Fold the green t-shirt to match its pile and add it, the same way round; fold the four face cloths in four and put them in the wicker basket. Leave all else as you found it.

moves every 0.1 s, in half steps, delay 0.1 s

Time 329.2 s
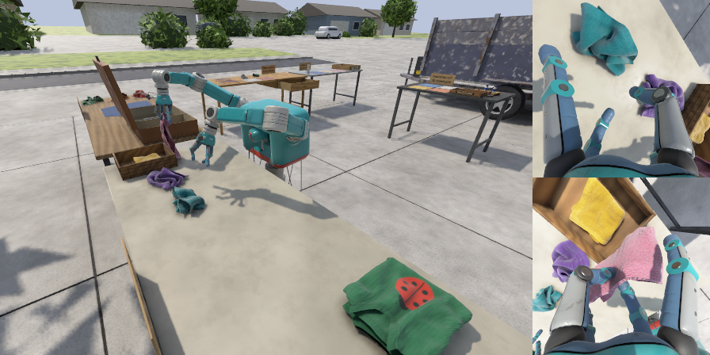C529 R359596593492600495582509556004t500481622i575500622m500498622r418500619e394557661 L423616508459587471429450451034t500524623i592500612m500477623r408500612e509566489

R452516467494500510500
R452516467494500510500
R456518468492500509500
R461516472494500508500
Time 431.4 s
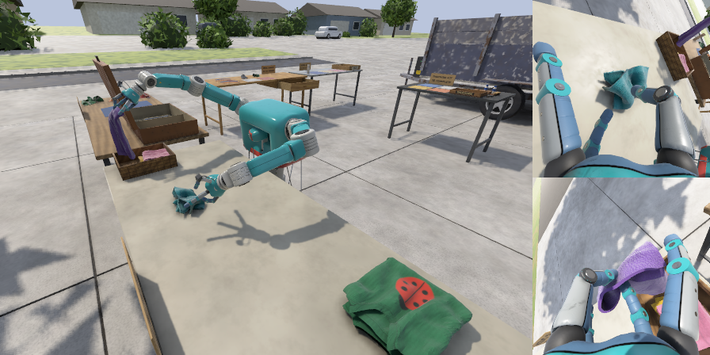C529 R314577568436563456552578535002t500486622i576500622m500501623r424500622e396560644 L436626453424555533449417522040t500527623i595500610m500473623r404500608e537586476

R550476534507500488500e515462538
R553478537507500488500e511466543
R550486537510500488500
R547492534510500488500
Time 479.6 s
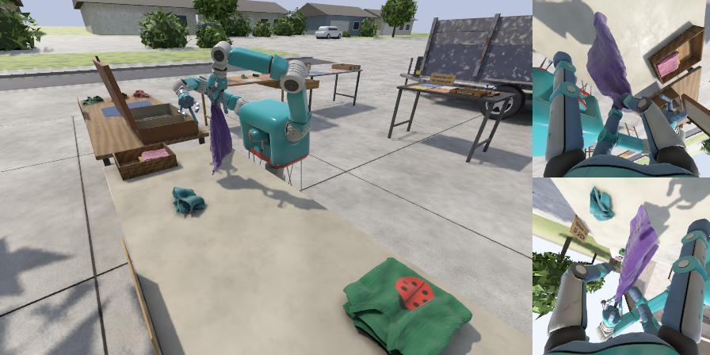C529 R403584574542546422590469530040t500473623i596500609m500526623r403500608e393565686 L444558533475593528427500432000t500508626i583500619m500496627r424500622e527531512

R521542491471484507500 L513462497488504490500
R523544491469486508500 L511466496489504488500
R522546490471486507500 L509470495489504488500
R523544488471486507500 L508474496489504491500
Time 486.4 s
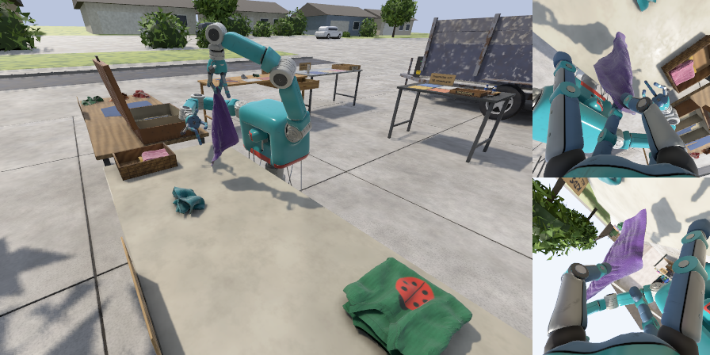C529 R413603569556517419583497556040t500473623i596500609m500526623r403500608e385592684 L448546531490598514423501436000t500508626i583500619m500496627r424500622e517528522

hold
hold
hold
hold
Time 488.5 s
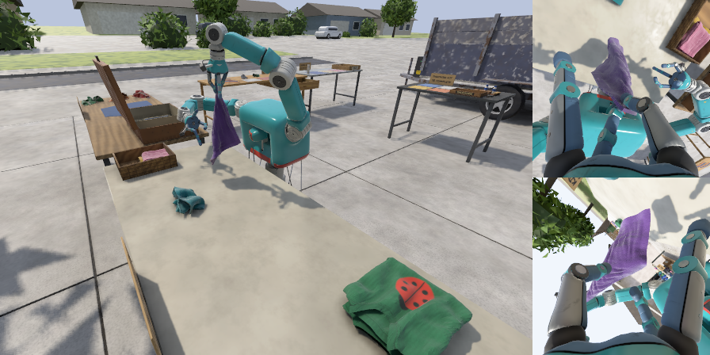C529 R413603567560516422580496560040t500473623i596500609m500526623r403500608e384593681 L448546532490598514402492481000t500508625i583500619m500496627r424500622e516529519

R501500493497494500500 L502498501494566510500
R501500493498494499500 L503496503494568510500e496506492
R501500493498494499500 L502496501492568509500
R502500491498492499500 L502496501492568509500
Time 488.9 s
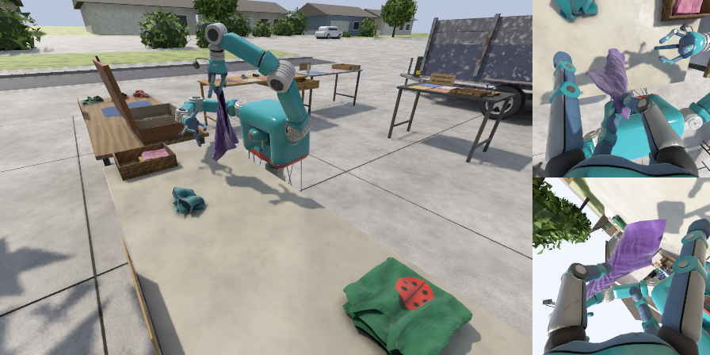C529 R413603565563515424577497564040t500473623i596500609m500526623r403500608e383595678 L448546531490598514406486531000t500508625i583500619m500496627r424500622e515531517

R502500491500492500500 L502498501494568510500
R499498492499494502500 L502498501494566510500
R501498493497494500500 L504498501494568510500
R501500493498492499500 L503496503494568510500e497506495
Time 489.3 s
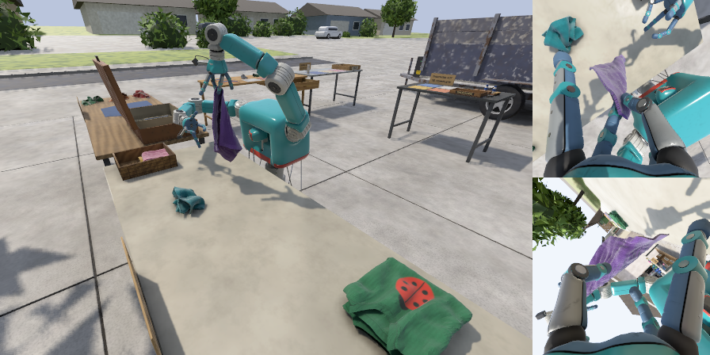C529 R413604563568515428573497568040t500473623i596500609m500526623r403500608e383596674 L448546531490598514435483574000t500508625i583500619m500496627r424500622e513534515

R502500491498492499500 L502496501492568509500
R502500491498492499500 L502496501492568509500
R501500493500494500500 L502498501494566510500
R499500492499494502500 L502498501494568510500
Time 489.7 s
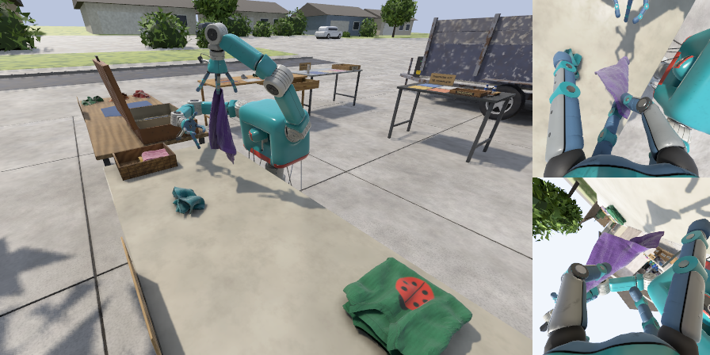C529 R413604562572513432569498572040t500473623i596500609m500526623r403500608e382598670 L448546531490599514481484597000t500508625i583500619m500496627r424500622e512535513

R502498491497492500500 L502496501492568509500e498500499
R502498491498492499500 L502498501492568509500e503496503
R501500493500494500500 L503496503494566510500
R502502491500494500500 L503498500494568510500e498502499
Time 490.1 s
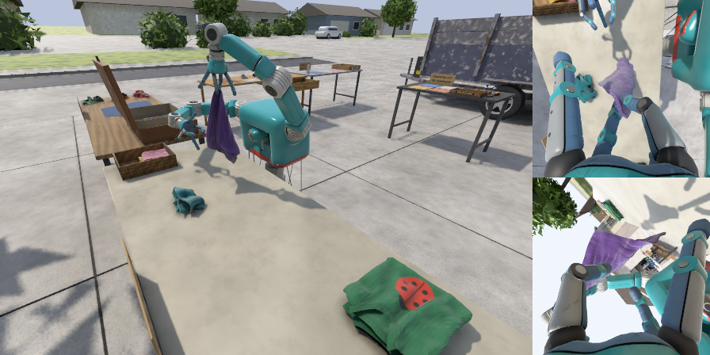C529 R413605560576512436565498576040t500473623i596500609m500526623r403500608e382599666 L448546531490599514532490594000t500508625i583500619m500496627r424500622e511536513

R502500491497492500500 L500498500494568510500e502498501
R501498493497492500500 L502496504494568510500
R501498493498494499500 L503496503492568509500e502498501
R502500491498494499500 L503498500492568509500
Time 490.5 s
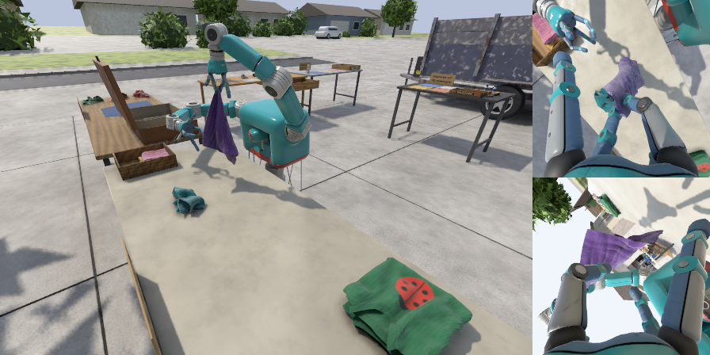C529 R413606558579512440561499579040t500473623i596500609m500526623r403500608e382601661 L448546531489598514574498567000t500508625i583500619m500496627r424500622e511536512

R502500494500494500500 L503496503494566510500
R502498494500494500500 L502498501495562509500e495506496
R501498496 L502496501494554508500
R500498497497496500500 L502496501495546506500
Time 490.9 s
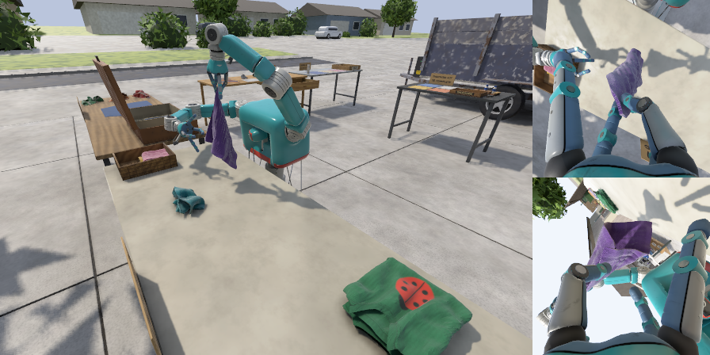C529 R413606556582511443557499582040t500473623i596500609m500526623r403500608e383602657 L448547531490598515597507523000t500508625i583500619m500496627r424500622e511537512

R501498498 L502496501496538505500e500502500
R503498497500498500500 L502498501496528505500
R501498498 L503496503497520503500
L503498503499512502500
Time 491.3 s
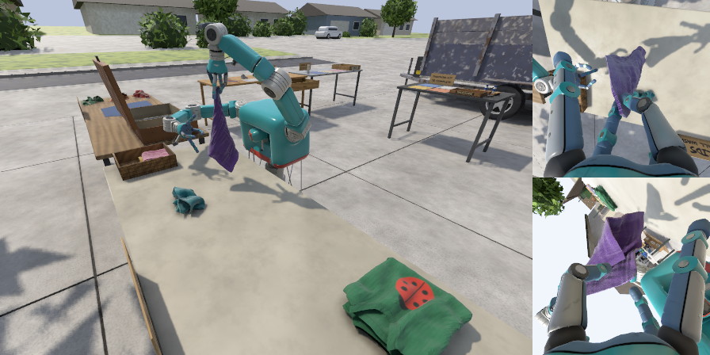C529 R413606555583510445555500583040t500473623i596500609m500526623r403500608e383602655 L448546531490599514599511494000t500508625i583500619m500496627r424500622e510537512

hold
L502496501
hold
hold
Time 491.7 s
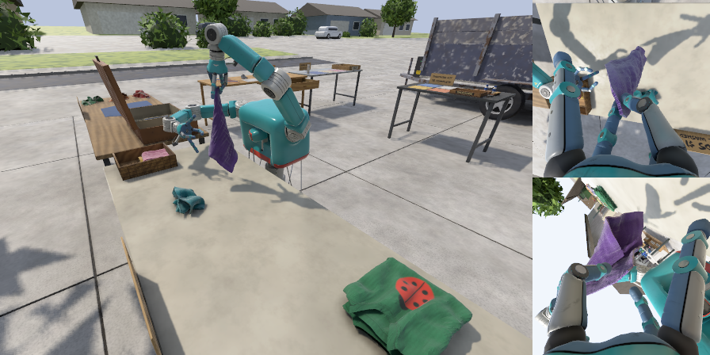C529 R413606555583511445555499583040t500473623i596500609m500526623r403500608e383602655 L448546531490599514599512489000t500508625i583500619m500496627r424500622e510537512

hold
hold
hold
hold
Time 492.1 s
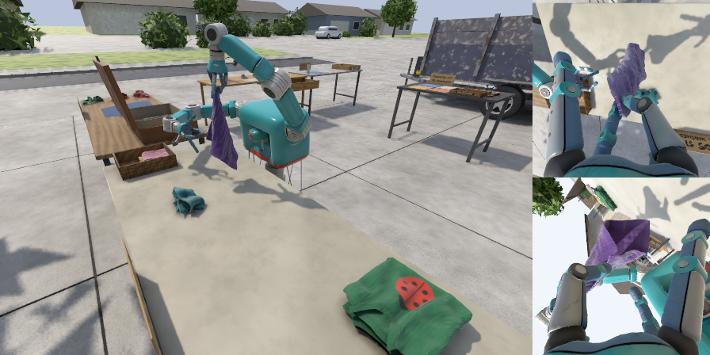C529 R413606555583511445555499583040t500473623i596500609m500526623r403500608e383602655 L448546531490599514599512489000t500508625i583500619m500496627r424500622e510537512

hold
hold
hold
hold
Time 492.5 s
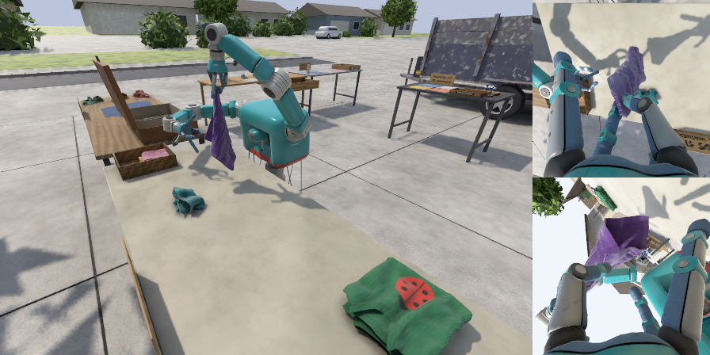C529 R413606555583511445555499583040t500473623i596500609m500526623r403500608e383602655 L448546531490599514599512489000t500508625i583500619m500496627r424500622e510537512

hold
hold
hold
hold
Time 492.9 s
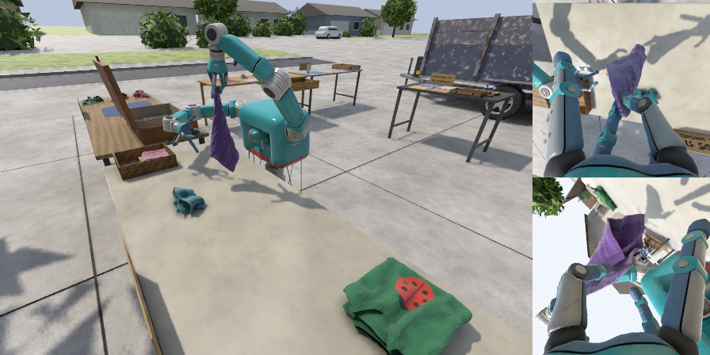C529 R413606555583511445555499583040t500473623i596500609m500526623r403500608e383602655 L448546531490599514599512489000t500508625i583500619m500496627r424500622e510537512

hold
hold
hold
hold
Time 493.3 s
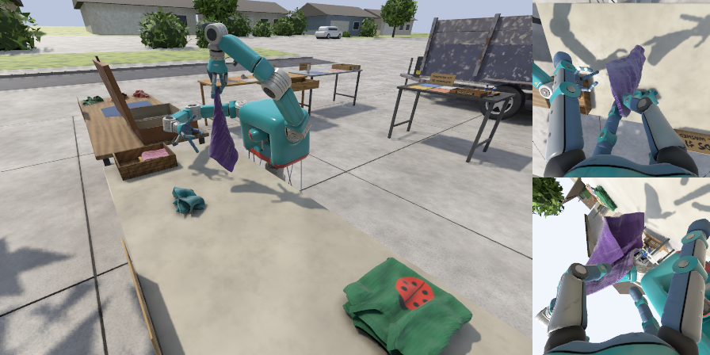C529 R413606555583511445555499583040t500473623i596500609m500526623r403500608e383602655 L448546531490599514599512489000t500508625i583500619m500496627r424500622e510537512

hold
hold
hold
hold
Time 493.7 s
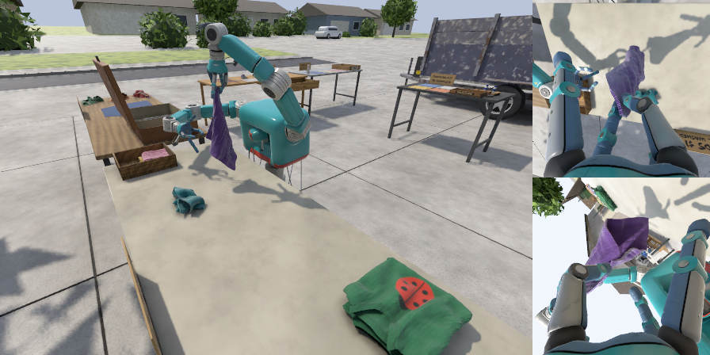C529 R413606555583511445555499583040t500473623i596500609m500526623r403500608e383602655 L448546531490599514599512489000t500508625i583500619m500496627r424500622e510537512

hold
hold
hold
hold
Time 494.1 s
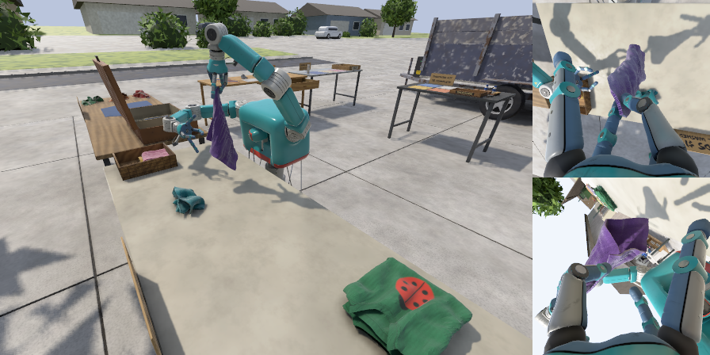C529 R413606555583511445555499583040t500473623i596500609m500526623r403500608e383602655 L448546531490599514599512489000t500508625i583500619m500496627r424500622e510537512

hold
hold
hold
hold
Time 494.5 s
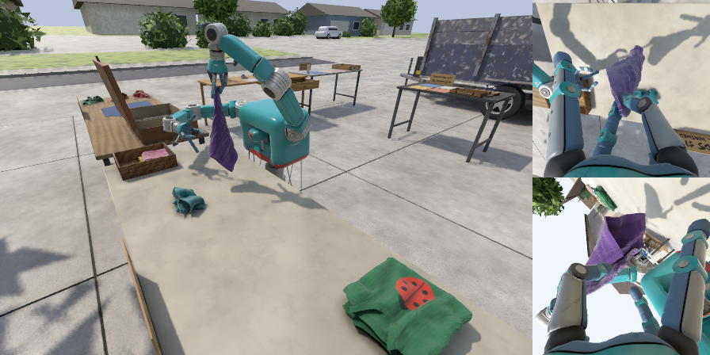C529 R413606555583511445555499583040t500473623i596500609m500526623r403500608e383602655 L448546531490599514599512489000t500508625i583500619m500496627r424500622e510537512

hold
hold
hold
hold
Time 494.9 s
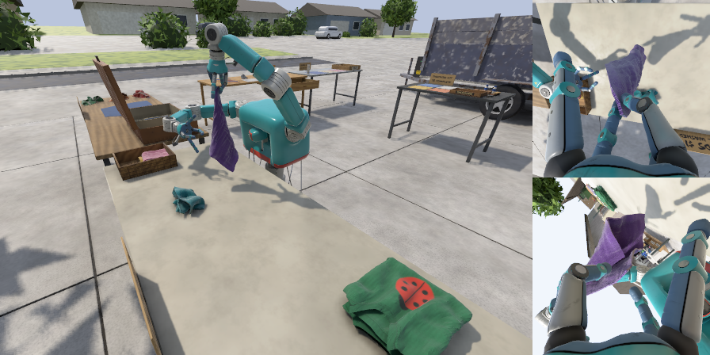C529 R413606555583511445555499583040t500473623i596500609m500526623r403500608e383602655 L448546531490599514599512489000t500508625i583500619m500496627r424500622e510537512

hold
hold
hold
hold
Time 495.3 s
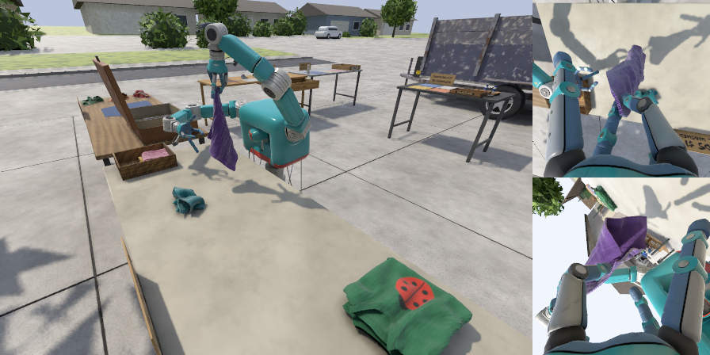C529 R413606555583511445555499583040t500473623i596500609m500526623r403500608e383602655 L448546531490599514599512489000t500508625i583500619m500496627r424500622e510537512

hold
hold
hold
hold
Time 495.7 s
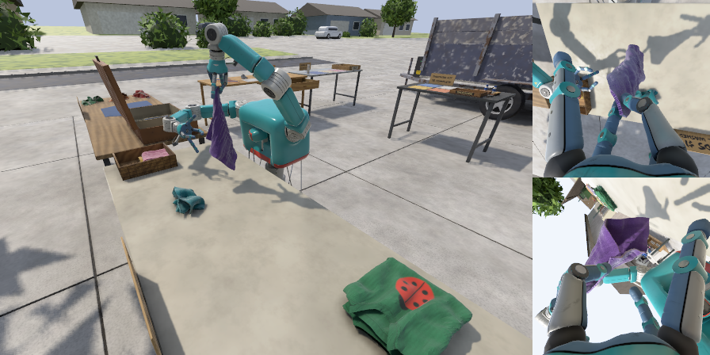C529 R413606555583511445555499583040t500473623i596500609m500526623r403500608e383602655 L448546531490599514599512489000t500508625i583500619m500496627r424500622e510537512

hold
hold
hold
hold
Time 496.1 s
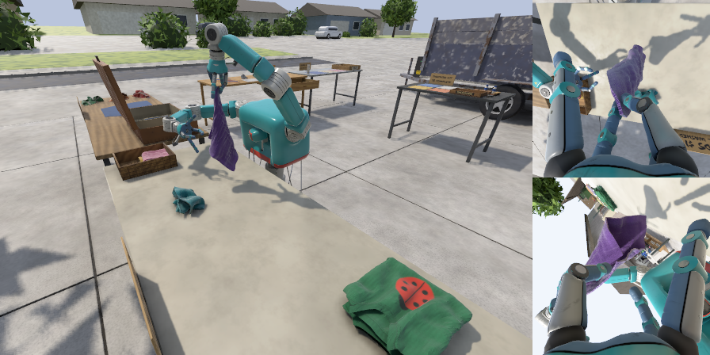C529 R413606555583511445555499583040t500473623i596500609m500526623r403500608e383602655 L448546531490599514599512489000t500508625i583500619m500496627r424500622e510537512

hold
hold
hold
hold
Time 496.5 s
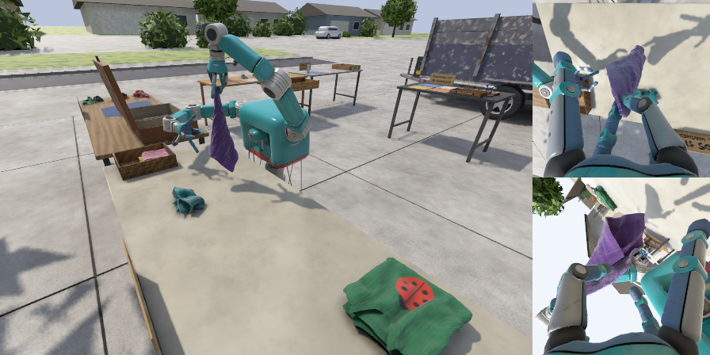C529 R413606555583511445555499583040t500473623i596500609m500526623r403500608e383602655 L448546531490599514599512489000t500508625i583500619m500496627r424500622e510537512

hold
hold
hold
hold
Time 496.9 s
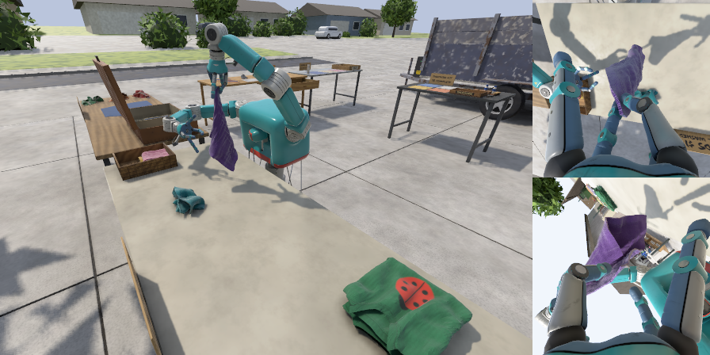C529 R413606555583511445555499583040t500473623i596500609m500526623r403500608e383602655 L448546531490599514599512489000t500508625i583500619m500496627r424500622e510537512

hold
hold
hold
hold
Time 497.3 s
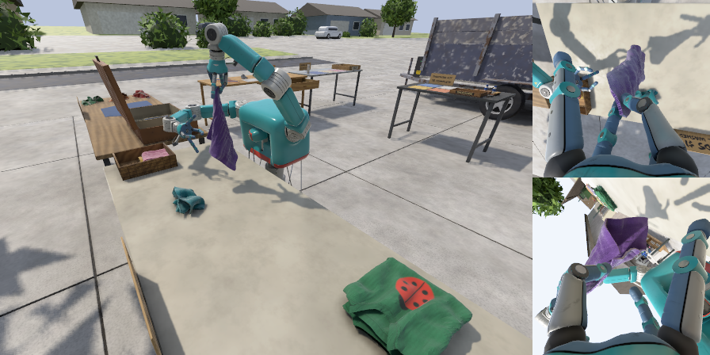C529 R413606555583511445555499583040t500473623i596500609m500526623r403500608e383602655 L448546531490599514599512489000t500508625i583500619m500496627r424500622e510537512

hold
hold
hold
hold
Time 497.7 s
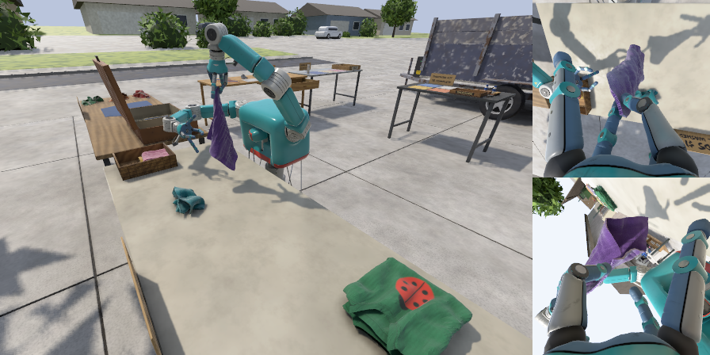C529 R413606555583511445555499583040t500473623i596500609m500526623r403500608e383602655 L448546531490599514599512489000t500508625i583500619m500496627r424500622e510537512

hold
hold
hold
hold
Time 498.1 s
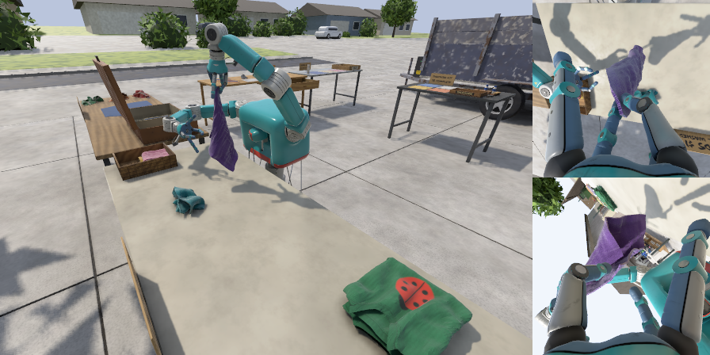C529 R413606555583511445555499583040t500473623i596500609m500526623r403500608e383602655 L448546531490599514599512489000t500508625i583500619m500496627r424500622e510537512

hold
hold
R502496501500498500500m500499500
R507496501t500501500m500497499
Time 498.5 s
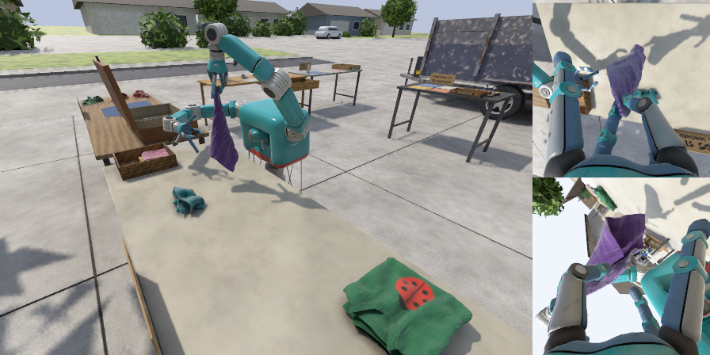C529 R413606555583511445555499583040t500473623i596500609m500526623r403500608e383602655 L448546531490599514599512489000t500508625i583500619m500496627r424500622e510537512

R513496500498498499500t500507498i499500500m500489496r503500502
R523498501497498495500t500501500i501500499m500497499r501500500
R533498499495496493500t500506498i499500500m500491497r502500502
R538496495495496493500t500500501i503500498m500503502r498500499
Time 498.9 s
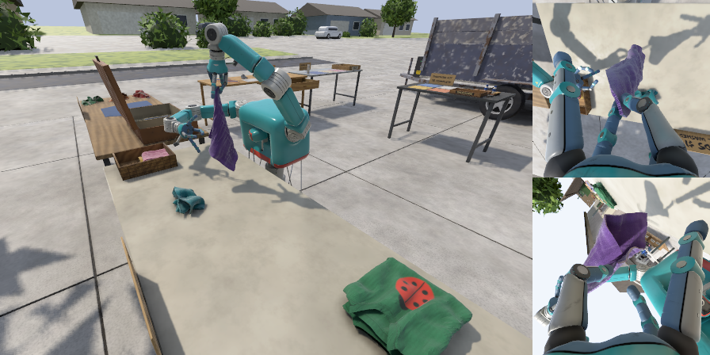C529 R415606555584508447554499584030t500477622i594500611m500520621r406500610e383603655 L448546531490599514599512489000t500508625i583500619m500496627r424500622e510537512

R538496492495496491500t500504499i502500498m500496499r500500501
R538496492496496492500t500498501i502500498m500505502r499500499
R537496490497496495500i503500497
R536496486t500498501i502500498
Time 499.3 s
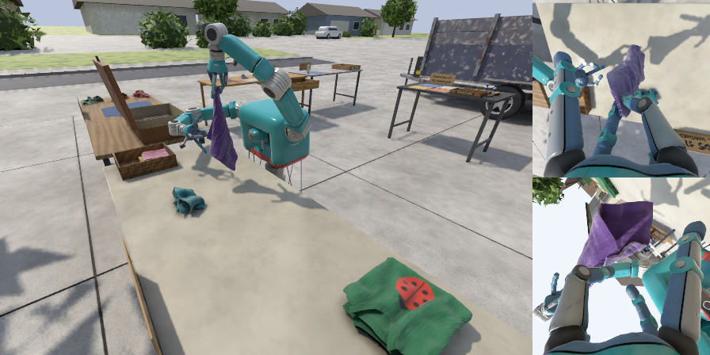C529 R423606553586501449551499586026t500479622i593500611m500519621r404500609e383607653 L448546531490599514599512489000t500508625i583500619m500496627r424500622e510537512

R534498484i502500498
R533496483
R530496483i504500496
R522496487
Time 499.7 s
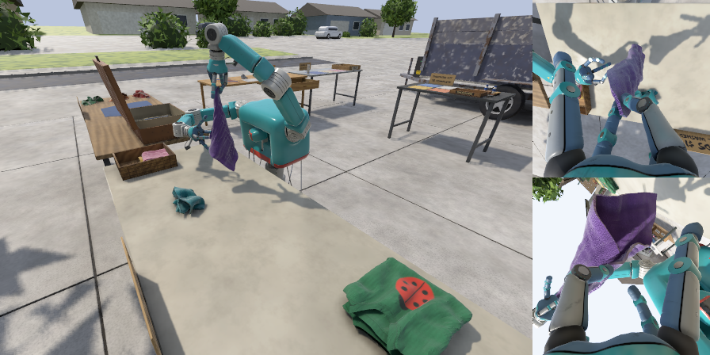C529 R430606550587500450550499587033t500477623i591500613m500523623r404500608e384608649 L448546531490599514599512489000t500508625i583500619m500496627r424500622e510537512

R514496493
R505498497
R503498500
hold
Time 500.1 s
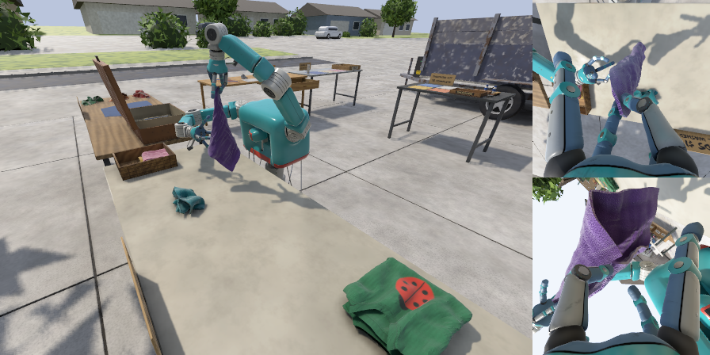C529 R433605548587500450550499587033t500477623i592500612m500523623r404500608e385608647 L448546531490599514599512489000t500508625i583500619m500496627r424500622e510537512

hold
hold
hold
hold
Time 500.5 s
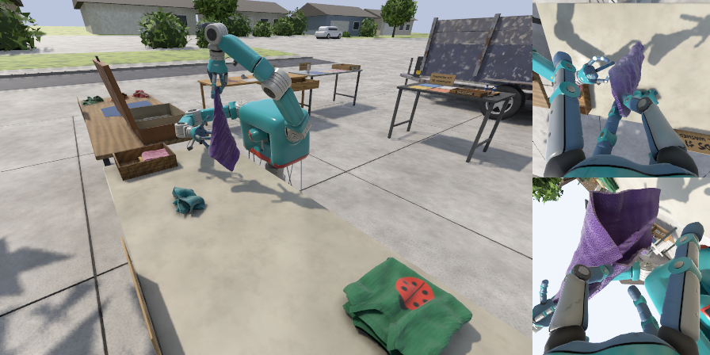C529 R433606548587500450550499587033t500477623i592500612m500523623r404500608e385608647 L448546531490599514599512489000t500508625i583500619m500496627r424500622e510537512

hold
hold
hold
hold
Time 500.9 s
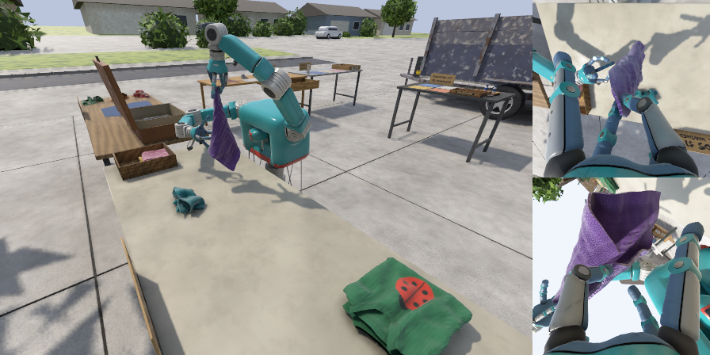C529 R433606548587500450550499587033t500477623i592500612m500523623r404500608e385608647 L448546531490599514599512489000t500508625i583500619m500496627r424500622e510537512

hold
hold
hold
hold
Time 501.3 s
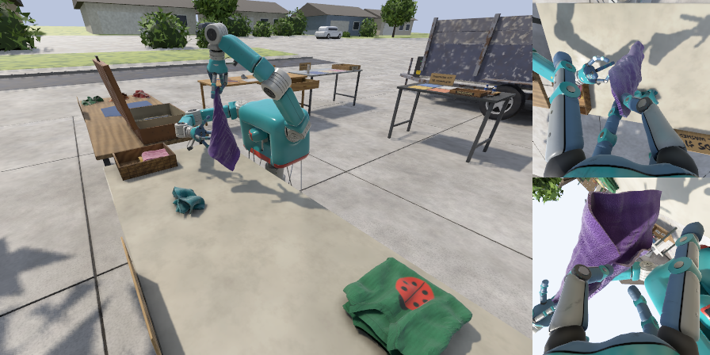C529 R433606548587500450550499587033t500477623i592500612m500523623r404500608e385608647 L448546531490599514599512489000t500508625i583500619m500496627r424500622e510537512

hold
hold
hold
hold
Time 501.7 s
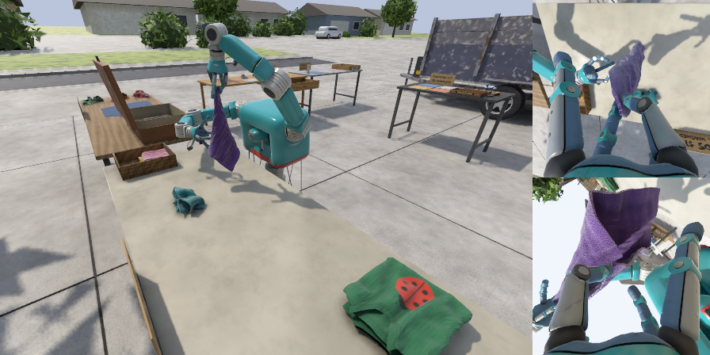C529 R433606548587500450550499587033t500477623i592500612m500523623r404500608e385608647 L448546531490599514599512489000t500508625i583500619m500496627r424500622e510537512

hold
hold
hold
hold
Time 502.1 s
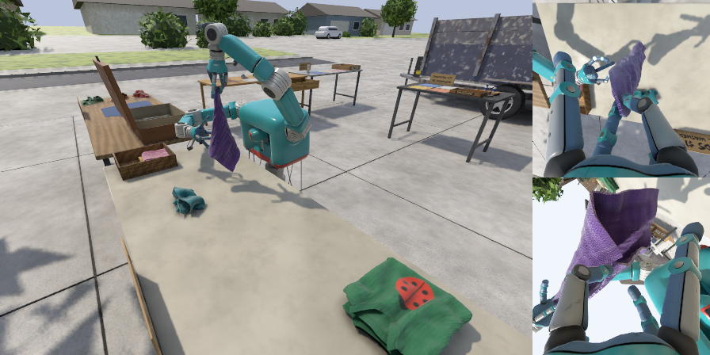C529 R433606548587500450550499587033t500477623i592500612m500523623r404500608e385608647 L448546531490599514599512489000t500508625i583500619m500496627r424500622e510537512

hold
hold
hold
hold
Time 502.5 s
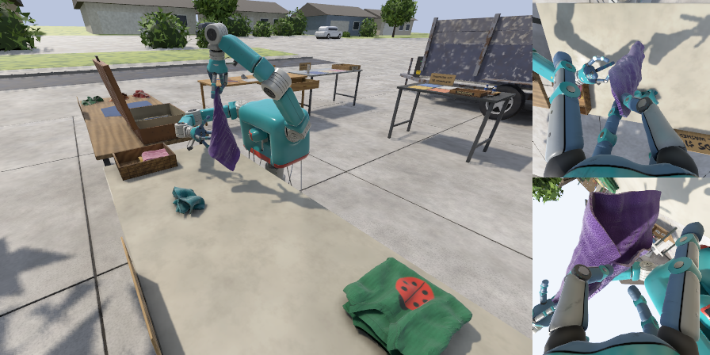C529 R433606548587500450550499587033t500477623i592500612m500523623r404500608e385608647 L448546531490599514599512489000t500508625i583500619m500496627r424500622e510537512

hold
hold
Rt500499500m500502500
R496496505t500494500m500506500
R488498511500498500500
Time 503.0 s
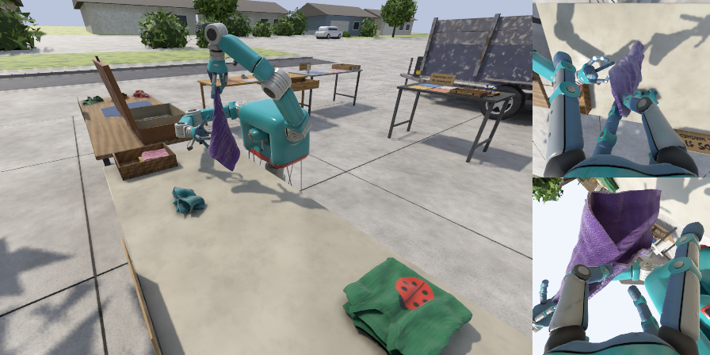C529 R433606548587500450550499587034t500476623i592500612m500524623r404500608e385608647 L448546531490599514599512489000t500508625i583500619m500496627r424500622e510537512

R476498519500494500500
R465498523500492500500
R461498522500490500500
R463498516500490500500
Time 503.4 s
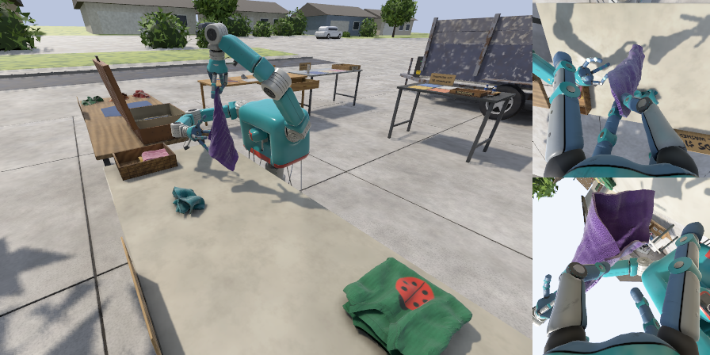C529 R427606552589500454546499589044t500471623i592500612m500529623r404500608e384608648 L448546531490599514599512489000t500508625i583500619m500496627r424500622e510537512

R471498504499486502500
R477498493499484502500
R479500488500482500500
R476500488500482500500
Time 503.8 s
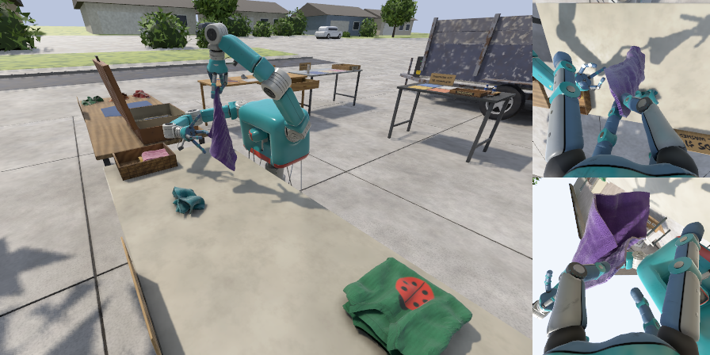C529 R420606552593500464536500593044t500471623i592500612m500529623r404500608e386608644 L448546531490599514599512489000t500508625i583500619m500496627r424500622e510537512

R479498488500484500500
R483498489500486500500
R489498491500488500500
R494498495500492500500
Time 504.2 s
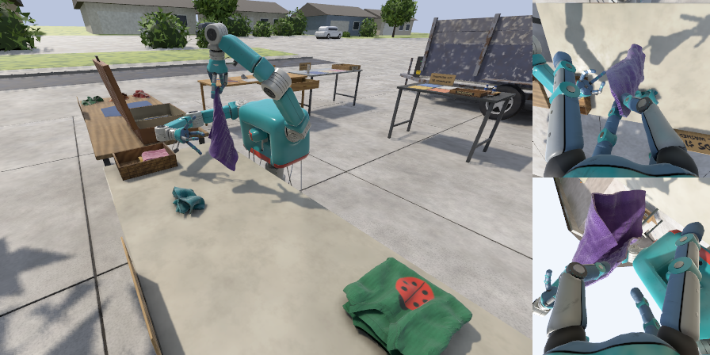C529 R416606550597500475525499597044t500471623i592500612m500529623r404500608e390607632 L448546531490599514599512489000t500508625i583500619m500496627r424500622e510537512

hold
hold
hold
hold
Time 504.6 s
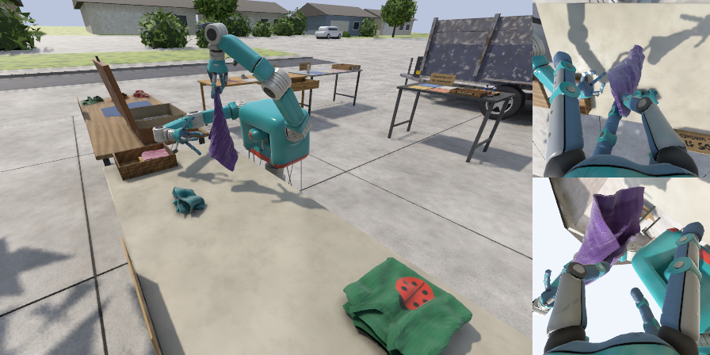C529 R415606549597500477523499597044t500471623i592500612m500529623r404500608e392606628 L448546531490599514599512489000t500508625i583500619m500496627r424500622e510537512

hold
hold
hold
hold
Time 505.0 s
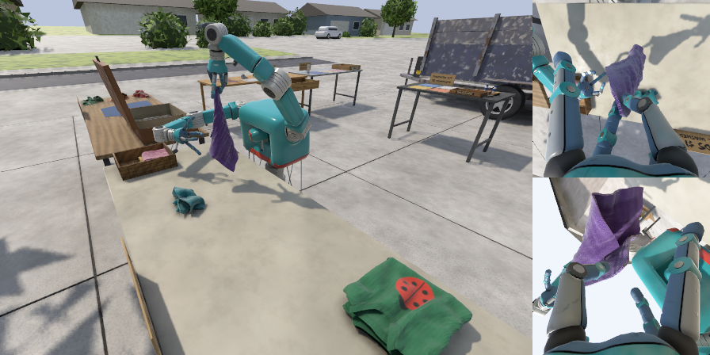C529 R415606549597500477523499597044t500471623i592500612m500529623r404500608e392606628 L448546531490599514599512489000t500508625i583500619m500496627r424500622e510537512

hold
hold
hold
hold
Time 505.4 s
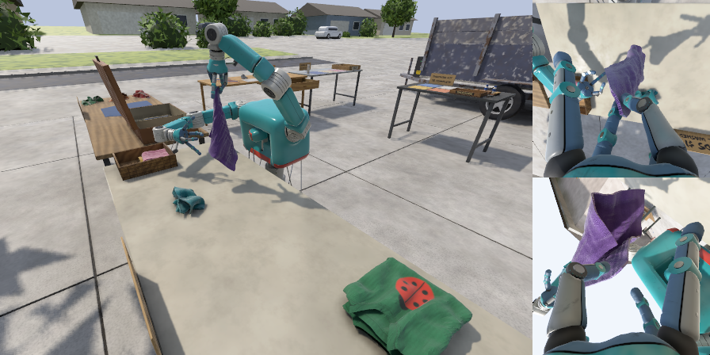C529 R415606549597500477523499597044t500471623i592500612m500529623r404500608e392606628 L448546531490599514599512489000t500508625i583500619m500496627r424500622e510537512

hold
hold
hold
hold
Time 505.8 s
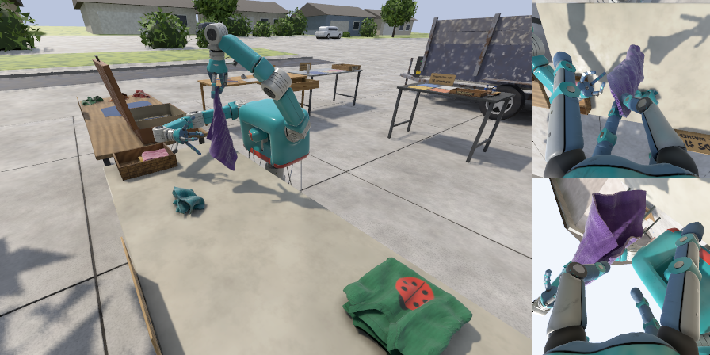C529 R415606549597500477523499597044t500471623i592500612m500529623r404500608e392606628 L448546531490599514599512489000t500508625i583500619m500496627r424500622e510537512

hold
hold
hold
hold
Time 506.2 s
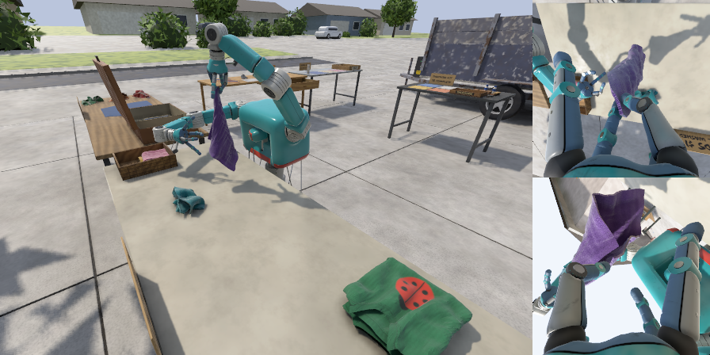C529 R415606549597500477523499597044t500471623i592500612m500529623r404500608e392606628 L448546531490599514599512489000t500508625i583500619m500496627r424500622e510537512

hold
hold
hold
hold
